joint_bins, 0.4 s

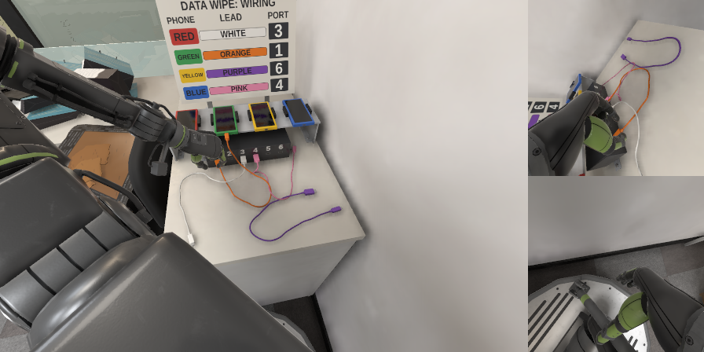R joints -17 3 -2 25 28 0 65, 43 -219 411, 13 57 -81, 9 -82 -57, 96, tips 15 -12 123, 21 106 124, 4 106 125, -13 107 122, -28 104 102. L joints 1 123 -45 124 17 7 53, 336 424 970, 18 19 -97, -73 69 0, 14, tips 15 -25 124, 16 -64 124, 7 -44 73, -10 -40 66, -21 -39 59. Torso joints 470. Base. Head 37 50. Camera 81 48 1434, 52 38 -77, 60 -80 0

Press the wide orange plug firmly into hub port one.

128 128 128 128 128 128 128 255 128 128 128 128 128 128 128 128 128 128 128 128 128 128 128 106 114 147 113 124 122 126 50 128 127 129 128 127 129 127 128 128 128 128 128 128 128 128 128 128 128 128 128 128
